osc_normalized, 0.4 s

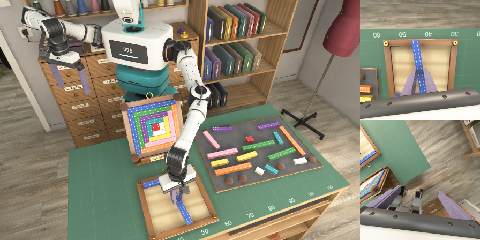R 424 -117 344, 0 0 -100, 0 -100 0, 128. L 604 435 63, 0 0 -100, 74 -67 0, 23. Base. Camera 1058 623 939, -69 -27 -68, -36 93 0

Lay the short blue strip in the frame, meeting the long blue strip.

[0.000, 0.000, 0.000, 0.000, 0.000, 0.000, -1.00, 0.000, 0.000, 0.000, 0.000, 0.000, 0.000, 1.00, 0.000, 0.000, -0.018]
